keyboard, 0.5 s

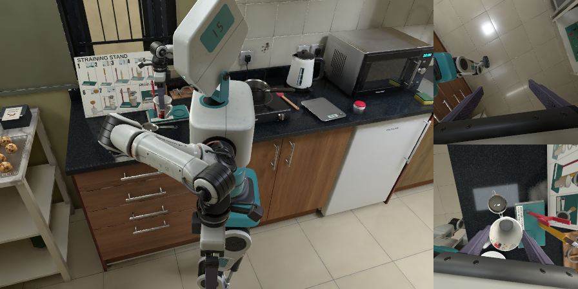R -237 790 1333, 0 100 0, -4 0 100, 83. L 9 678 417, 0 100 0, -2 0 -100, 128. Base. Camera 1850, 2 62 79, 100 -3 0

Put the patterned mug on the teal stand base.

R> d49 f21 w98 q16 x5
